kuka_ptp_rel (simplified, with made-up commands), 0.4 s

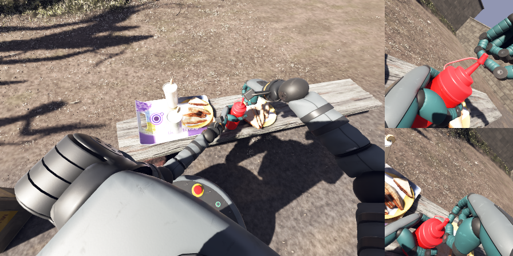R joints 73 19 -74 81 -123 52 -158, 553 52 376, 12 12 -99, 75 64 17, 0, tips 16 39 106, 19 53 108, 6 45 62, -10 44 55, -22 42 51. L joints 7 -4 -10 76 -42 3 124, 567 34 287, 65 -75 -11, -76 -65 -4, 24, tips 23 -23 122, 21 -65 124, 5 -58 124, -13 -65 121, -27 -88 110. Torso joints 159. Camera 108 36 785, 44 27 -86, 53 -85 0

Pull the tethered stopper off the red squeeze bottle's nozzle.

R: PTP_REL {A1 0.00, A2 -0.03, A3 -0.01, A4 -0.06, A5 0.00, A6 -0.02, A7 -0.02}
R: SET_thumb({thumb_x -0.9, thumb_y -1.1, thumb_z 0.9})
R: SET_index({index_x -0.5, index_y 1.0, index_z 0.5})
L: GRIP(9.0)
